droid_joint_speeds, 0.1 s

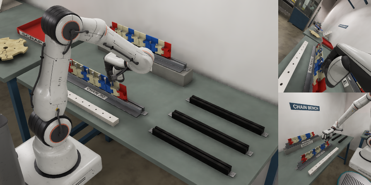R joints 8 10 124 48 75 -151, 510 153 128, 10 33 -94, 20 92 35, 0, tips 30 62 114, 24 68 177, 9 62 106, -14 57 94, -32 55 85. Torso joints 516. Base. Camera -471 -874 1097, 60 53 -60, 65 -76 -2

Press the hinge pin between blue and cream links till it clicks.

[0.00, 0.13, -0.01, 0.07, -0.05, -0.11, 1.00, 0.000, 0.000, 0.000, -0.001, 0.008, 0.010, 0.000, 0.000, 0.000, 0.000, 0.000, 0.000, 0.000, 0.000, 0.000, 0.000, 0.000, 0.000, 0.00]
